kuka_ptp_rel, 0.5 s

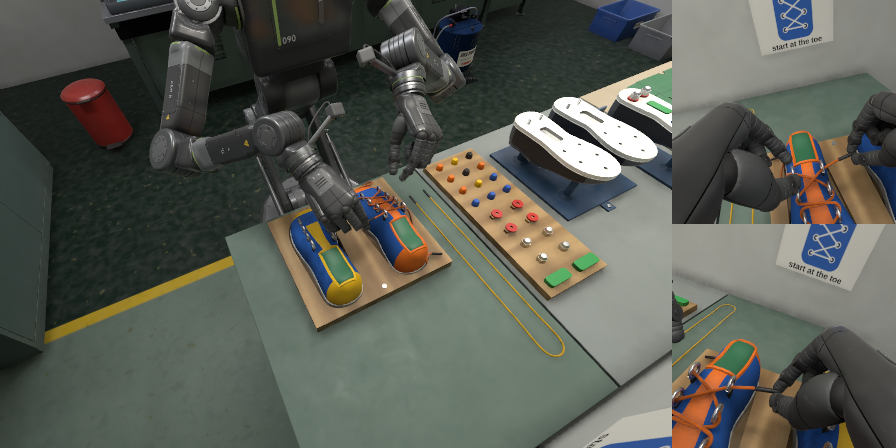R joints 49 32 -39 104 29 -63 53, 604 -116 108, 29 38 -88, 95 -4 29, 0, tips 15 39 124, 16 53 125, 6 45 66, -10 42 58, -22 41 53. L joints 57 15 -46 108 20 -81 71, 564 -16 161, 25 -46 -85, -97 -13 -22, 4, tips 15 -33 125, 15 -60 126, 7 -44 75, -10 -41 66, -21 -39 60. Torso joints 238. Base. Camera 928 -312 604, -56 24 -80, 45 89 -4

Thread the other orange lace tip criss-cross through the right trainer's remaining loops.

R: PTP_REL {A1 10.11, A2 2.16, A3 -2.93, A4 -7.52, A5 11.39, A6 -5.09, A7 -17.17}
L: PTP_REL {A1 0.02, A2 0.13, A3 0.16, A4 0.47, A5 0.14, A6 -0.39, A7 0.02}
L: GRIP(4.1)
